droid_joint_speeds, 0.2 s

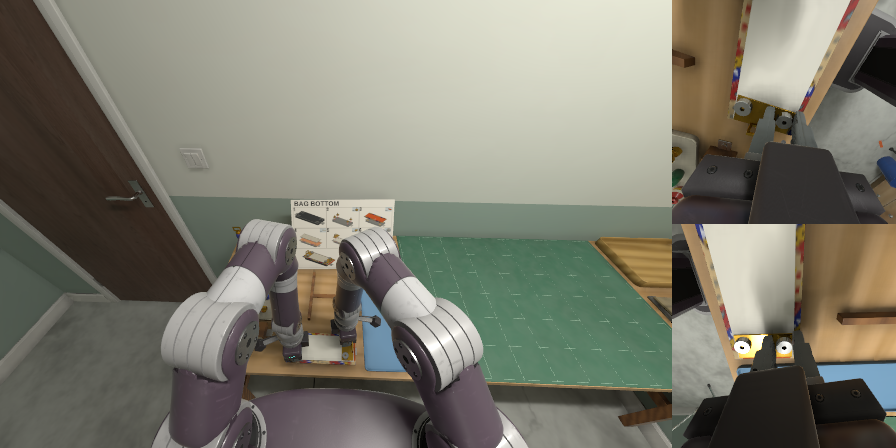R joints -31 48 26 100 -2 6 -67, 353 -17 43, -1 -1 -100, 99 16 -1, 25. L joints -12 37 42 110 1 -10 -70, 303 138 44, 0 0 -100, -99 -15 0, 25. Torso joints 795. Base. Camera 25 3 876, 72 2 -69, 3 -100 0

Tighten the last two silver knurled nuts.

[0.00, 0.01, -0.01, 0.00, 0.05, 0.01, -0.29, 0.73, 0.00, 0.01, 0.02, 0.00, 0.00, -0.02, 0.22, 0.74, 0.000, 0.000, 0.000, 0.00]
